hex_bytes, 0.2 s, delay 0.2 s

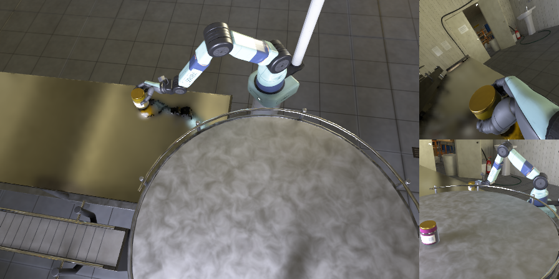R -428 1151 802, -75 37 -54, -59 0 81, 65, tips 15 5 124, 20 85 125, 3 86 125, -13 87 121, -27 82 110. Camera 1223, -4 90 43, 100 5 0

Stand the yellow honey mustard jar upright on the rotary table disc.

9E572D7398FB80179B790800800800800800800800800800800800800800800800
